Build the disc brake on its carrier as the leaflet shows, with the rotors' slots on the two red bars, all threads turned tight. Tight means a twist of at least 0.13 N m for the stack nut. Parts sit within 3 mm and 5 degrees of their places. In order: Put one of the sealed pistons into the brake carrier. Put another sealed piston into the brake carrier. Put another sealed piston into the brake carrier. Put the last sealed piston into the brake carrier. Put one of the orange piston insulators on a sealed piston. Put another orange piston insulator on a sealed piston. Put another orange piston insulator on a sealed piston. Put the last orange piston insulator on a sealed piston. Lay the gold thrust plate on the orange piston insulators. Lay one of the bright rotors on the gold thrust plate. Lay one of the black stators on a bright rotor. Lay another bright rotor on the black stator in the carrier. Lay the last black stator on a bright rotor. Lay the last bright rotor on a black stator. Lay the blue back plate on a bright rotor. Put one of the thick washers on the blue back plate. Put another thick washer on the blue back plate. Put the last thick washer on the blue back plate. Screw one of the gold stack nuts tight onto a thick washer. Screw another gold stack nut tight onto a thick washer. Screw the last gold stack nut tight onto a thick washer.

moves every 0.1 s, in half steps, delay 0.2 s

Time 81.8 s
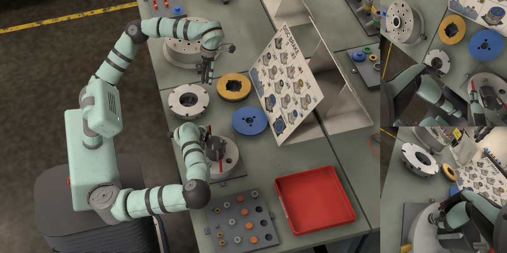C553 R481892528500600500553500585017t513524604i518554605m503555605e478829437 L490847566490569428519431431081t513511603i518411604m503410605e426810598

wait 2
R497500500
R497506500
R497510500
R496514499
R496518499
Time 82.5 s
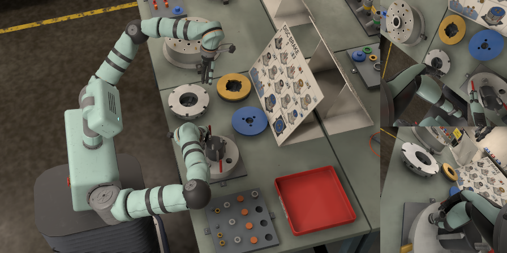C553 R481893529500600500553500585017t513524604i518554605m503555605e478830437 L490847566490569428519431431081t513511603i518411604m503410605e426810598

R498520499i499493498
R498518499
R497512497
R497506497
